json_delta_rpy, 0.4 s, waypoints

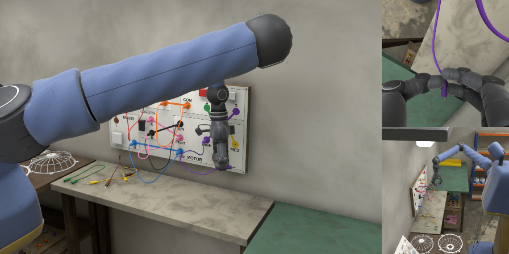R 730 -404 989, -6 -12 -99, 88 47 -11, 0, tips 0 -13 158, 15 3 159, -15 13 160. Base. Camera -398 -933 1526, 83 48 -29, 50 -87 -1

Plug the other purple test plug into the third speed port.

{"arm": {"position": {"x": 13.4, "y": 8.8, "z": 114.5}, "rotation": {"roll": -7.6, "pitch": 5.6, "yaw": 39.6}, "thumb": {"thumb_x": 0.0, "thumb_y": 22.8, "thumb_z": -16.1}, "index": {"index_x": 0.0, "index_y": -18.0, "index_z": -12.1}, "middle": {"middle_x": 0.0, "middle_y": -23.0, "middle_z": -13.0}}}
